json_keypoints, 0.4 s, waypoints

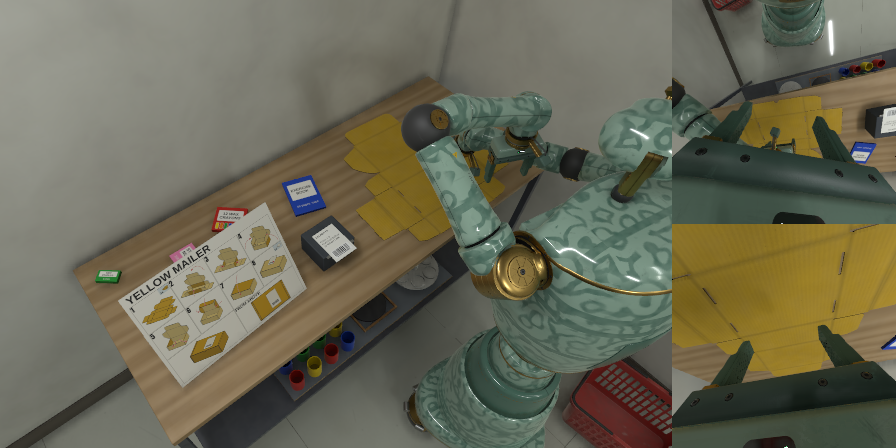R 574 -56 917, 38 7 -92, -16 99 1, 91. L 318 -16 1148, 1 -7 -100, 28 96 -6, 85. Base. Camera -220 761 2057, 52 -28 -80, -46 -89 1
{"right": {"points": [528.6, -64.0, 1028.0, 583.0, -110.7, 916.9, 565.0, -1.1, 917.5]}, "left": {"points": [316.9, -8.2, 1267.4, 332.3, 34.0, 1144.4, 303.2, -66.7, 1151.0]}, "base": [0.0, 0.0, 0.000]}

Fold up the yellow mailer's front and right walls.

{"right": {"points": [571.2, -59.9, 978.2, 624.7, -107.8, 867.3, 607.4, 1.8, 867.1]}, "left": {"points": [363.9, 33.3, 1176.1, 390.3, 41.8, 1053.9, 344.7, -13.5, 1061.5]}, "base": [-0.1, 0.0, 0.000]}
